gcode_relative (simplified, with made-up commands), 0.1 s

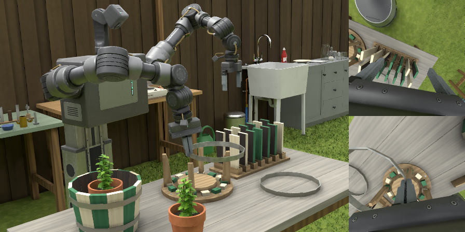R 541 -44 199, 8 11 -99, -57 -81 -13, 3. L 352 526 348, 0 0 -100, 0 100 0, 110. Base. Camera 1523 -1237 684, -64 73 -22, 76 65 -4

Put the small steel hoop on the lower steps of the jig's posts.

T1 G91 G1 X-22.4 Y6.0 Z-1.6 A0.0 B0.0 C2.3 S0.0
